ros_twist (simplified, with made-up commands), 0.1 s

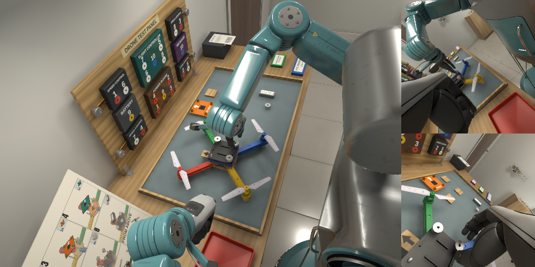R 463 -116 119, 0 0 -100, 7 -100 0, 31, tips 15 24 124, 24 70 125, 6 70 125. L 396 194 182, 0 0 -100, -8 100 0, 0, tips 21 -44 80, 17 -47 124, 6 -43 74. Base. Camera 234 378 778, 38 -54 -75, -88 -47 -11

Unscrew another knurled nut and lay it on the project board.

right_twist: {linear: {x: -0.005, y: -0.002, z: -0.027}, angular: {x: 0.00, y: 0.00, z: 0.00}}
right_gripper: {position: 0.031}
right_thumb: {thumb_x: 0.000, thumb_y: 0.000, thumb_z: 0.000}
right_index: {index_x: 0.000, index_y: 0.000, index_z: 0.000}
right_middle: {middle_x: 0.000, middle_y: 0.000, middle_z: 0.000}
left_twist: {linear: {x: 0.000, y: 0.000, z: 0.000}, angular: {x: 0.00, y: 0.00, z: 0.00}}
left_gripper: {position: 0.000}
left_thumb: {thumb_x: 0.000, thumb_y: 0.000, thumb_z: 0.000}
left_index: {index_x: 0.000, index_y: 0.000, index_z: 0.000}
left_middle: {middle_x: 0.000, middle_y: 0.000, middle_z: 0.000}
cmd_vel: {linear: {x: 0.000, y: 0.000}, angular: {z: 0.00}}
